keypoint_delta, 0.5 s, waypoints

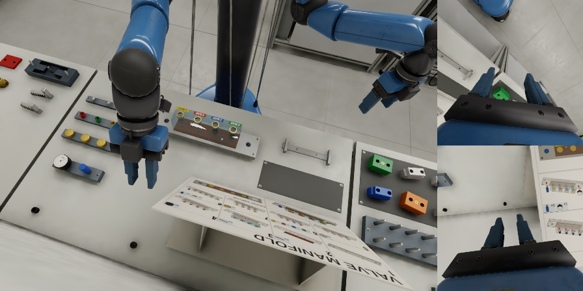R -141 502 167, -9 87 -49, 98 0 -19, 30. L 461 568 414, 0 100 0, 95 0 30, 64. Base. Camera 1534, 3 90 44, 100 -3 0

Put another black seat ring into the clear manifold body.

R451479397504486475504487481 L500500500 B500500500
